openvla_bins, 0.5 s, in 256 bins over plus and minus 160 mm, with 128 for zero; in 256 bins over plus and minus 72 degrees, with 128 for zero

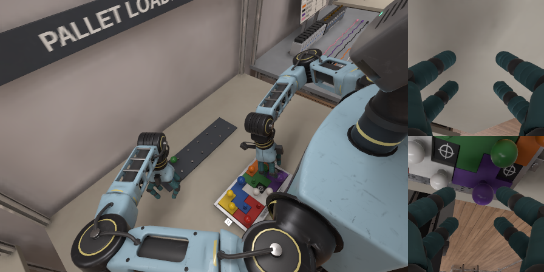R 250 117 763, 38 70 61, 41 -72 56, 39, tips 19 -28 131, 19 28 131, -19 28 131, -19 -28 131. L -133 198 743, 8 80 59, 100 -4 -8, 39, tips 18 27 131, 19 -28 131, -19 -28 131, -19 28 131. Base. Camera 1651, -8 -64 -76

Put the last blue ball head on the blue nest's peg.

125 31 189 146 144 172 91 128 128 128 128 128 128 128 128 128 128 128 128 121 102 177 113 137 143 89 128 128 128 128 128 128 128 128 128 128 128 128 128 128 128
